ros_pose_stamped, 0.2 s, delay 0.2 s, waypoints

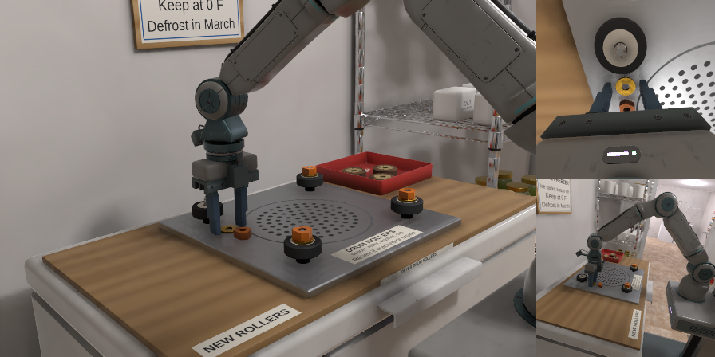R 605 132 40, 1 0 -100, 0 -100 0, 46. Camera -137 674 381, 73 -63 -27, -66 -75 -4
pose: {position: {x: 0.6054, y: 0.1320, z: 0.0395}, orientation: {x: -1.000, y: 0.002, z: -0.003, w: 0.001}}
gripper: {position: 0.0458}

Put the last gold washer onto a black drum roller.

pose: {position: {x: 0.6055, y: 0.1320, z: 0.0398}, orientation: {x: -1.000, y: -0.001, z: 0.000, w: -0.001}}
gripper: {position: 0.0001}
